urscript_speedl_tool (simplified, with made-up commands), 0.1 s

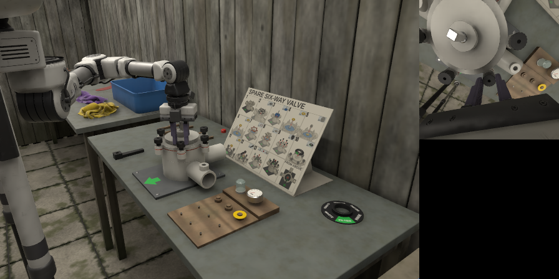R -107 380 969, 0 100 0, 98 0 -19, 28. Base. Camera 1310, -1 37 93, 100 3 0

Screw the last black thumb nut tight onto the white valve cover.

speedl(in_tool([0.000, 0.000, 0.000, 0.00, -0.01, 2.12]), a=5)
rq_move(218)
set_base([0.000, 0.000, 0.00])
